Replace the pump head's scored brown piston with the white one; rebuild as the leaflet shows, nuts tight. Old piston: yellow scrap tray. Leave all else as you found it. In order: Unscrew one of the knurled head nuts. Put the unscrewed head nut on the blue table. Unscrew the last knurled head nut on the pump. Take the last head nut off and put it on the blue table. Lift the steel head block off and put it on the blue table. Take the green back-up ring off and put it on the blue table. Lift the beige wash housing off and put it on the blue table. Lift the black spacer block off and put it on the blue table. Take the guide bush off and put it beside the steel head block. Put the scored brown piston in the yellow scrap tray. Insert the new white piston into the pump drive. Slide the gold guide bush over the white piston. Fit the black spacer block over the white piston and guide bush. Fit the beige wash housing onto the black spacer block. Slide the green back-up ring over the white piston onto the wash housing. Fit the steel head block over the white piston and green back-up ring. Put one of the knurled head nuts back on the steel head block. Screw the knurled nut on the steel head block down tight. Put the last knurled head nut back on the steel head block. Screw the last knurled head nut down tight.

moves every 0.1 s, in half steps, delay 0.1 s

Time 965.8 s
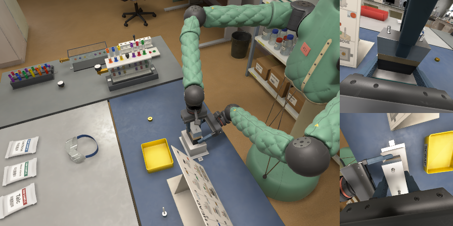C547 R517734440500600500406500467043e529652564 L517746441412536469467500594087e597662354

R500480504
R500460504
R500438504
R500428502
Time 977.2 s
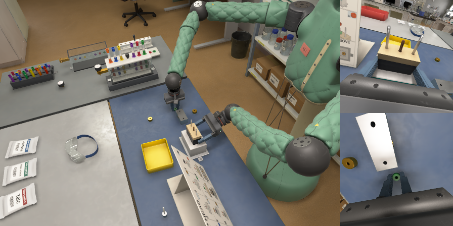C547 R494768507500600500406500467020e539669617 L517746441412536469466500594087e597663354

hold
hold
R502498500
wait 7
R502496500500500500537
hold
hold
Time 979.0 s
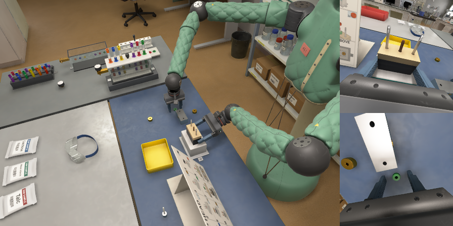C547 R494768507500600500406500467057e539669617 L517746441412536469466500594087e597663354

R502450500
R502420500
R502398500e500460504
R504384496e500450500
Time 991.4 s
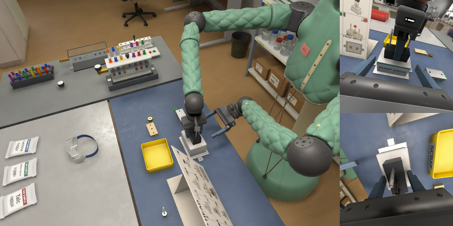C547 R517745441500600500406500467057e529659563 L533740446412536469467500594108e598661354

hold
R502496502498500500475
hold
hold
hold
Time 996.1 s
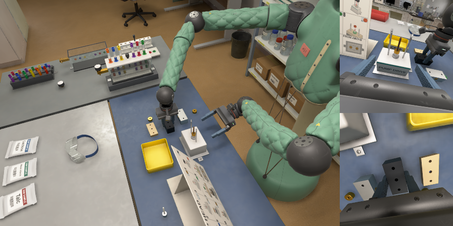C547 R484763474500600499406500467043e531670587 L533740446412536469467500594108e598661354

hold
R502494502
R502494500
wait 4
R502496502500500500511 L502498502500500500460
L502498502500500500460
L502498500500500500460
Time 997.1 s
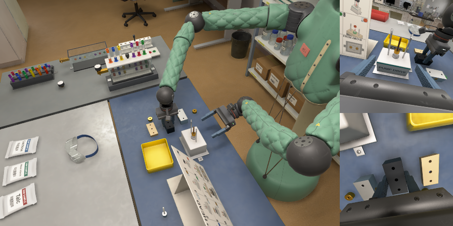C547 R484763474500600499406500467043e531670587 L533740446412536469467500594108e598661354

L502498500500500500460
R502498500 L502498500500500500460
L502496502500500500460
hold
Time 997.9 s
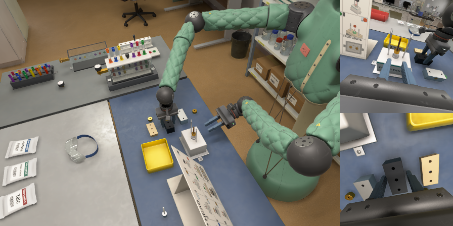C547 R484761474500600499406500467054e531669587 L533740446412538472470501595028e602658350

R504406500 L503482462506530477500e583448431
R508386495 L503480460504532476500e598470424
R513382489 L503480460502534474500e601472428
R521386480 L503482460502534474500
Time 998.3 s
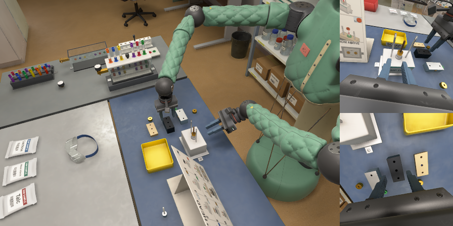C547 R484743474500600499406500467054e531659590 L533737438415553491490501600028e621650335

R532392469e498452474 L501480460500532476500e579462456
R545404458 L503482462498532476500e571472464
R558418443 L505480461498532474500e564472471
R569438432 L505480460496532474500e554470478
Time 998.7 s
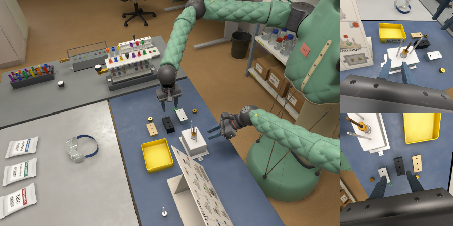C547 R490724468500600499406500467054e531650588 L533734430424565507510501599028e634644328

R576456424 L505480460494532474500e545474482
R580480422500500500500 L505482460492532477500e529478492
R580496422 L505478460490534477500e525484492
R569520432 L505478460490532477500e519498492
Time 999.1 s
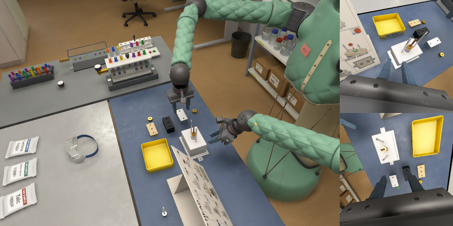C547 R507715451500600500406500467054e530644573 L534730420442578521535501594028e647638323

R556546448 L507480459488532477500e513510493
R536566467 L507480459488534477500e504500498
R515580489 L509480459486534479500
R504586500 L507478457484534479500
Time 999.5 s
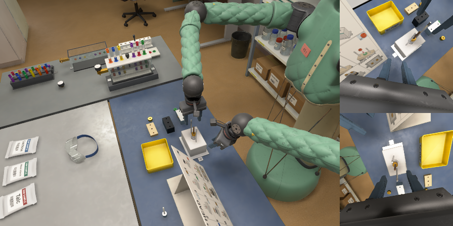C547 R517726440500600500406500467054e529651565 L535726411461588526556500583028e651637322

R500580506 L507478457483532481500
R502568504e498544480 L506478453483532481500e484498505
R502548502 L508478451481532481500e477486512
R502524500 L506478451481532483500e473480514
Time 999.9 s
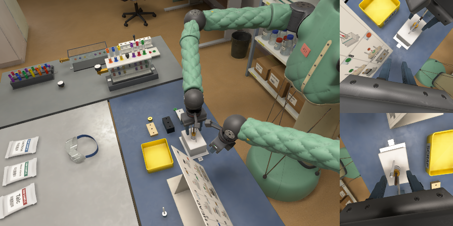C547 R516741441500600500406500467054e529658564 L536723403477594523572500570028e651636323

L504476454479532486500e469482516
L504478454479532486500e471486514
L504478452477532488500e471482516
L504476454479530490500
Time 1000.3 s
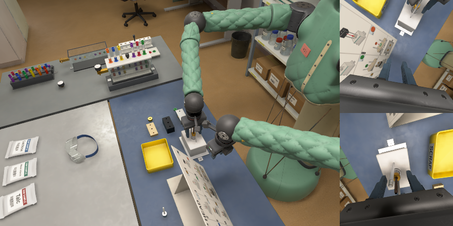C547 R517744440500600500406500467054e529659564 L537719392492599514586500552028e648631324

L505478456479528490500
L501482466483520493500
hold
hold
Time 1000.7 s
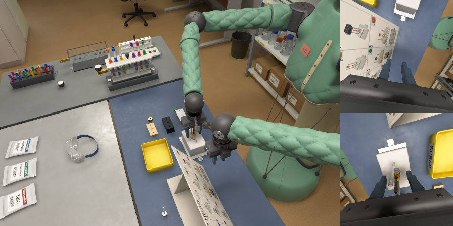C547 R517744441500600500406500467054e529659564 L537715383500600501594500534028e647628326

hold
R502498502500500500463
hold
L502496502500502500500
hold
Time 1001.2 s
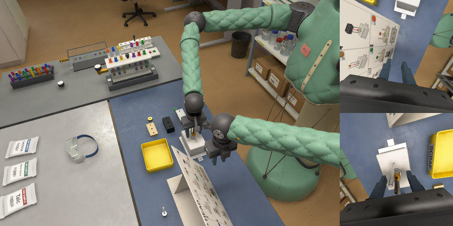C547 R517744440500600500406500467034e529659564 L537715383500600500594500534028e646627326

hold
hold
R500484504 L502484504498502500500
R500462504 L502464504498508500500
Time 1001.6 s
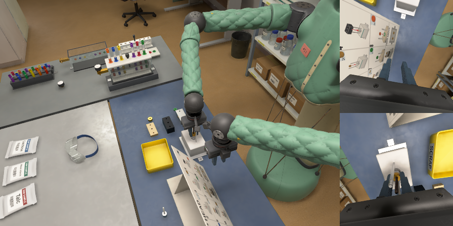C547 R516744440500600500406500467020e529659564 L537714382500600500595500532028e647627326

R502440502 L492438499500516500500e487482511
R502426502 L475418490500524500500e481476515
R502418502 L450418478500528500500e465480521
R500418504 L425438466500530500500e444494526
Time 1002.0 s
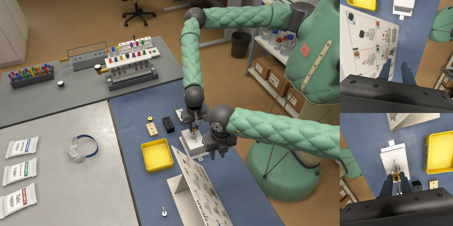C547 R517732440500600500406500467020e529655565 L533702381500600500598500520028e647623327

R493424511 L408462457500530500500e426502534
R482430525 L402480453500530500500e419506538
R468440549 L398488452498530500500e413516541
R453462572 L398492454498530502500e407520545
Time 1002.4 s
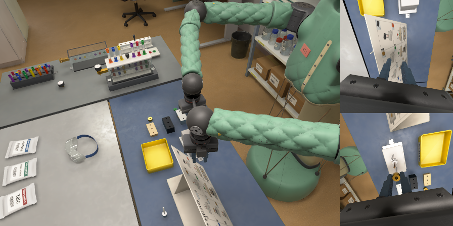C547 R513716445500600500406500467020e530645571 L512695370501600500600499496028e633622334

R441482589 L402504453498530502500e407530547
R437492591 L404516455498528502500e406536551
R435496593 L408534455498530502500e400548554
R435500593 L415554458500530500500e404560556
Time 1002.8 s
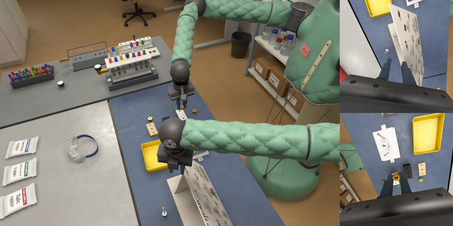C547 R502714460500600499406500467019e531645582 L494697362500600500598500478028e622625340

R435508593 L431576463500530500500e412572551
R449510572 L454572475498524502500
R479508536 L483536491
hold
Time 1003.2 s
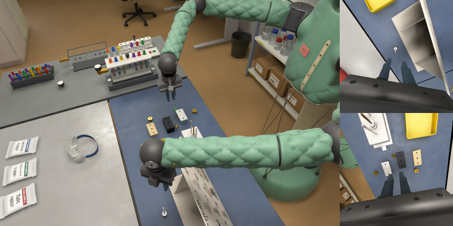C547 R489717477500600499406500467017e533647596 L481712355501600500592500460028e608636347

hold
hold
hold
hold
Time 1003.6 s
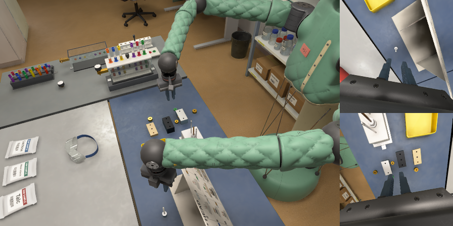C547 R490716477500600500406500467017e533647596 L482711355500600500592500460028e609635347

R511494489500500500511 L500518500500506500500
R524488472 L502540498500512500500
R542488447 L502566494500518500500
R553494432e487504435 L499578492500522500500e465554521
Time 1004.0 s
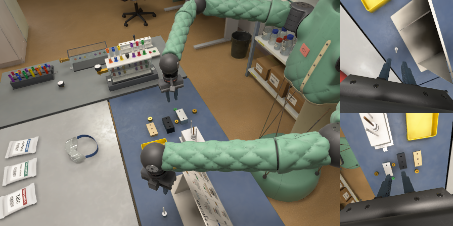C547 R493715473500600500406500467028e533647594 L481717355500600500590500455028e608638347

R562496419e486502423 L499586492500524500500e464558523
R562496419e488504419 L497584492500524500500e466564523
R564498419e490508417 L498584494500524500500e462566525
R562502421e492510418 L498580496500520500500
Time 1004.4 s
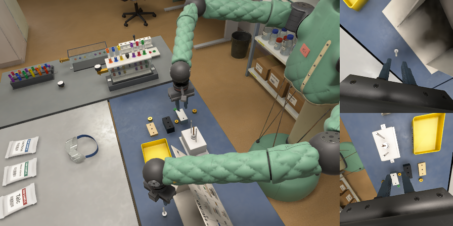C547 R505715456500600500406500467028e531645582 L480735352500600500581500441028e605647347

R560516425 L500576500498514500500
R551534438 L502568500
R529556464 L502548500
R513572485e495546466 L502534502
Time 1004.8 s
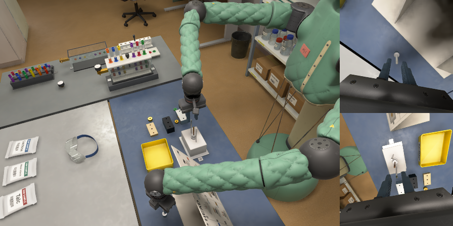C547 R516720442500600500406500467028e529647568 L480751351501600500576499435028e603656349

R504574500 L500512504
R502564504
R502550504
R502532502
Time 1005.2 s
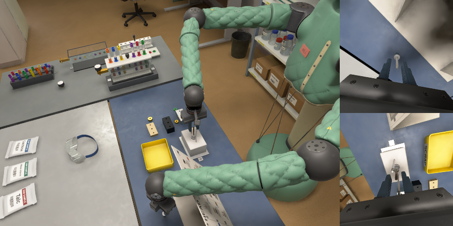C547 R516735441500600500406500467028e529654565 L480754352500600500576500435028e602659350

R502514502
hold
hold
hold
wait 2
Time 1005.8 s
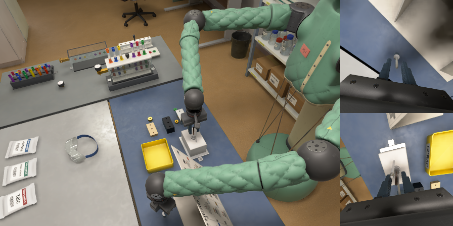C547 R516739441500600500406500467028e529657565 L480754351500600500576500435028e602659349

hold
hold
R502496502500500500472
hold
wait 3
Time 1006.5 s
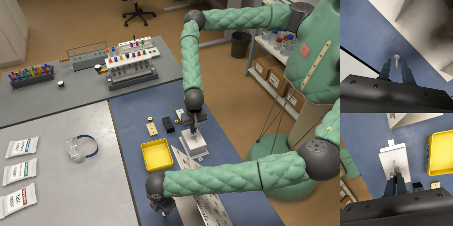C547 R516738440500600500406500467005e529657565 L480754352500600500576500435028e602659349

hold
R502486502
R502464502
R500440502e501476492 L504494502
R502426504
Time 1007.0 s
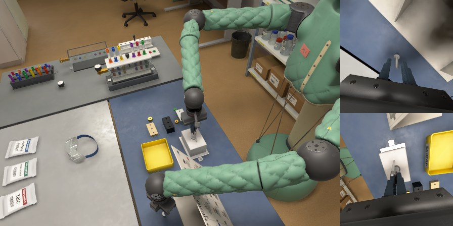C547 R516736440500600500406500467005e529656565 L480754351500600500576500435028e602659349

R502418504
R502416502
R500418502e503470490
R498420502e503470490
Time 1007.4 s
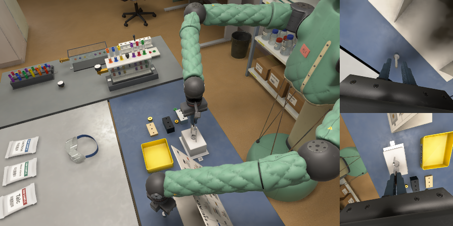C547 R517720441500600500406500467005e529648566 L480754351500600500576500435028e602658349

R482424495e503476482
R455438487e502488468
R426458480e500502454
R406478473e499514440
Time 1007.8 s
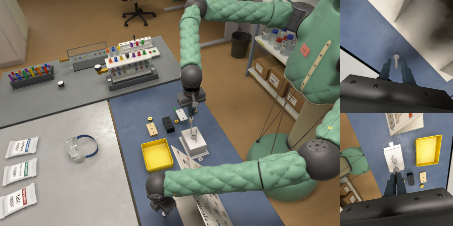C547 R512706439500600500406500467005e530641565 L480754351500600500576500435028e602658349

R398492472e498524428
R393500470e502524424
R395512470e504532415
R398526472e505542407
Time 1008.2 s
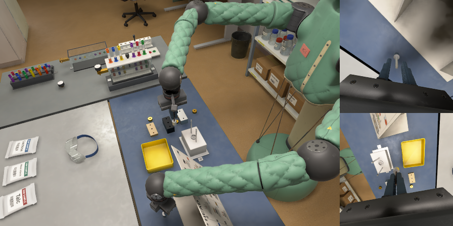C547 R489704432501600500406501467005e531643551 L480754351500600500576500435028e602658349

R406546475e507554405
R420566478e509564407
R434586483e511570413
R451596488
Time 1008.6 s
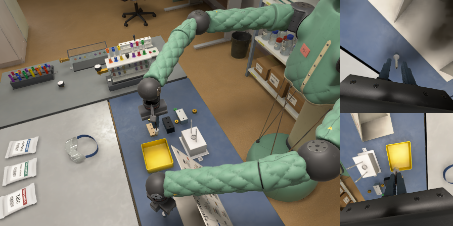C547 R472713427501600500406501467005e531649540 L480754351500600500576500435028e602658349

R467604492
R482604497
R492594501e514570449
R498570502e512556453
